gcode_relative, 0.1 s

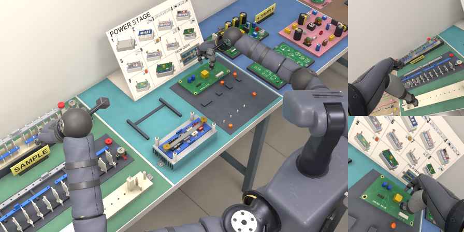R 743 -321 82, 0 1 -100, 100 6 0, 20, tips 15 22 124, 15 72 126, 7 43 74, -10 41 66, -22 39 60. L 540 420 353, 0 0 -100, -99 -17 0, 96, tips 15 12 123, 21 -106 124, 4 -106 125, -13 -107 122, -28 -104 102. Base. Camera -208 688 1333, 49 -44 -75, -65 -76 1

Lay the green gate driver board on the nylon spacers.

T1 G91 G1 X0.5 Y-0.4 Z-5.8 A0.0 B0.0 C0.0 S20.1
